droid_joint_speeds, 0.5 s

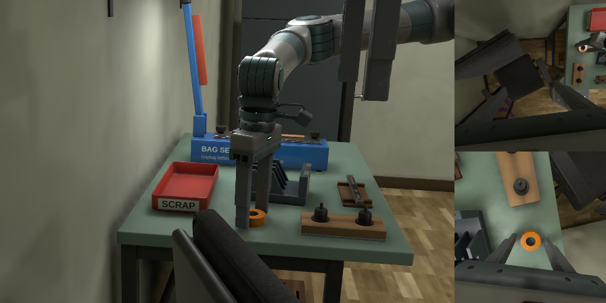R joints 81 -14 -95 58 -96 83 -79, 606 206 16, 0 0 -100, 47 89 0, 76. L joints -19 121 19 96 119 -85 15, 512 546 323, 0 0 -100, 0 -100 0, 128. Torso joints 677. Base. Camera 677 1210 412, -2 -96 -26, -100 1 4

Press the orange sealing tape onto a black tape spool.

[0.00, 0.00, 0.00, -0.01, 0.01, 0.01, 0.00, 0.69, 0.00, 0.00, 0.00, 0.00, 0.00, 0.00, 0.00, 0.00, 0.000, 0.000, 0.000, 0.000]
